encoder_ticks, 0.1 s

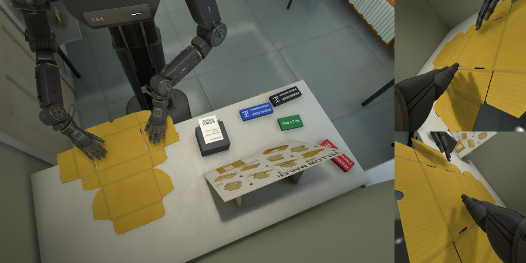R joints -22 22 2 100 51 -51 -51, 335 -258 771, -1 0 -100, 76 65 -1, 24, tips 47 87 62, 23 120 82, 4 127 88, -15 121 82, -34 104 70. L joints -6 24 -54 105 -15 -52 43, 306 30 776, 0 0 -100, -92 40 0, 23, tips 46 -88 62, 22 -120 82, 4 -126 89, -15 -121 82, -34 -104 70. Torso joints 851. Base. Camera 764 113 1740, -38 8 -92, 20 98 0
1798,2304,2070,3183,2623,1465,1467,24,47,87,62,23,120,82,4,127,88,-15,121,82,-34,104,70,1983,2325,1429,3247,1873,1453,2534,23,46,-88,62,22,-120,82,4,-126,89,-15,-121,82,-34,-104,70,851,0,0,2048

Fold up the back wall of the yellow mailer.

1703,2313,2092,3242,2624,1488,1464,24,47,87,62,23,120,82,4,129,85,-14,121,82,-34,105,71,2062,2450,1406,3297,2059,1509,2422,23,46,-88,62,22,-120,82,4,-129,86,-15,-122,82,-34,-105,71,851,0,0,2048
